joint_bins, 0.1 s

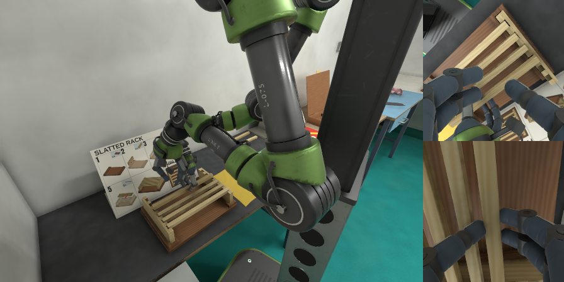R joints -41 15 64 32 -103 54, 362 99 118, 0 0 -100, 98 -22 0, 11, tips 0 -15 145, 12 13 146, -12 13 146. L joints -13 -33 135 -27 -73 -136, 308 219 270, -1 0 -100, 87 50 -1, 22, tips 0 20 145, 12 -19 146, -12 -19 146. Torso joints 833. Base. Camera -137 575 734, 53 -68 -51, -80 -61 -2

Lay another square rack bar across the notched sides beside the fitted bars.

128 129 125 128 130 127 0 128 128 128 128 128 128 128 128 128 128 128 128 128 128 128 43 128 128 128 128 128 128 128 128 128 128 128 128 128
